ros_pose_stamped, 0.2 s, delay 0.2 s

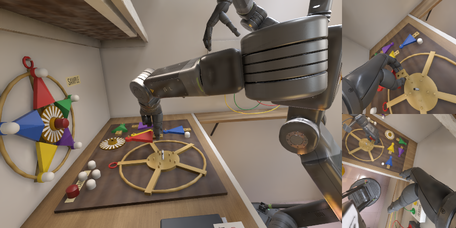R 269 155 1271, -33 -24 -91, 78 48 -40, 96, tips 15 -12 123, 21 106 124, 4 106 125, -13 107 122, -28 104 102. L 322 484 952, 0 0 -100, -77 64 0, 21, tips 15 -30 124, 23 -65 125, 6 -66 125, -10 -43 56, -22 -42 51. Base. Camera -117 823 1211, 69 -65 -31, -69 -72 -4
right_pose: {position: {x: 0.2693, y: 0.1550, z: 1.2714}, orientation: {x: -0.473, y: -0.856, z: 0.188, w: 0.087}}
right_gripper: {position: 0.0960}
right_thumb: {thumb_x: 0.0150, thumb_y: -0.0120, thumb_z: 0.1231}
right_index: {index_x: 0.0211, index_y: 0.1056, index_z: 0.1242}
right_middle: {middle_x: 0.0040, middle_y: 0.1063, middle_z: 0.1253}
right_ring: {ring_x: -0.0125, ring_y: 0.1067, ring_z: 0.1216}
right_little: {little_x: -0.0281, little_y: 0.1044, little_z: 0.1022}
left_pose: {position: {x: 0.3221, y: 0.4836, z: 0.9519}, orientation: {x: -0.426, y: 0.905, z: -0.002, w: 0.000}}
left_gripper: {position: 0.0207}
left_thumb: {thumb_x: 0.0145, thumb_y: -0.0299, thumb_z: 0.1237}
left_index: {index_x: 0.0234, index_y: -0.0654, index_z: 0.1251}
left_middle: {middle_x: 0.0060, middle_y: -0.0657, middle_z: 0.1248}
left_ring: {ring_x: -0.0099, ring_y: -0.0432, ring_z: 0.0556}
left_little: {little_x: -0.0217, little_y: -0.0416, little_z: 0.0510}
base: {forward: 0.0000, left: 0.0000, turn_left: 0.000}

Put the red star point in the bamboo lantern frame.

right_pose: {position: {x: 0.2696, y: 0.1549, z: 1.2713}, orientation: {x: -0.473, y: -0.856, z: 0.188, w: 0.087}}
left_pose: {position: {x: 0.3002, y: 0.5347, z: 0.9265}, orientation: {x: -0.437, y: 0.899, z: -0.001, w: 0.000}}
left_gripper: {position: 0.0060}
left_thumb: {thumb_x: 0.0153, thumb_y: -0.0439, thumb_z: 0.1198}
left_index: {index_x: 0.0225, index_y: -0.0585, index_z: 0.1233}
left_middle: {middle_x: 0.0054, middle_y: -0.0588, middle_z: 0.1229}
left_ring: {ring_x: -0.0100, ring_y: -0.0434, ring_z: 0.0552}
left_little: {little_x: -0.0210, little_y: -0.0407, little_z: 0.0518}
base: {forward: 0.0001, left: 0.0002, turn_left: 0.000}
